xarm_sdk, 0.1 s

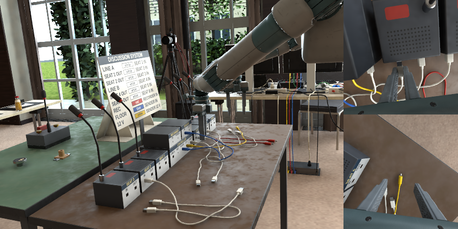R 502 -503 92, 0 0 -100, -91 -42 0, 68. L 589 -182 44, 2 0 -100, 0 -100 0, 14. Base. Camera 46 1338 516, 41 -89 -21, -91 -40 -8
right.set_servo_cartesian([502.1, -503.5, 91.6, -180.0, 0.1, -65.0])
right.set_gripper_position(454)
left.set_servo_cartesian([588.6, -182.1, 43.8, -180.0, -0.9, -0.1])
left.set_gripper_position(92)
base.move(0.0, 0.0, 0.0)

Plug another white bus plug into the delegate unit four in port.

right.set_servo_cartesian([502.0, -503.7, 91.5, -180.0, 0.1, -65.0])
left.set_servo_cartesian([591.5, -181.8, 44.4, -180.0, -0.8, -0.1])
left.set_gripper_position(0)
base.move(0.1, 0.0, 0.0)
